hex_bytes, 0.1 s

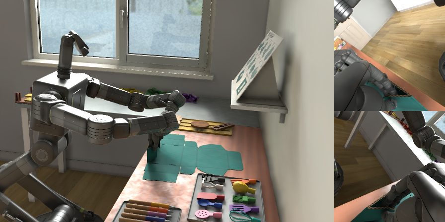R -36 668 1524, -7 98 17, -39 -18 90, 0, tips 12 35 124, 22 46 122, 5 53 125, -10 43 56, -22 42 51. L -18 670 1665, -11 98 -14, 59 17 79, 0, tips 13 -36 125, 22 -47 123, 6 -55 125, -10 -43 56, -22 -42 51. Base. Camera 731, 1 30 95, 100 -4 0

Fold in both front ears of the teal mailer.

7F87CB7F08537F788FFFF80D8097F68008008008008008008008008008008008007F283A7F07A47F177AFFF800800800800800800800800800800800800800800800800800800
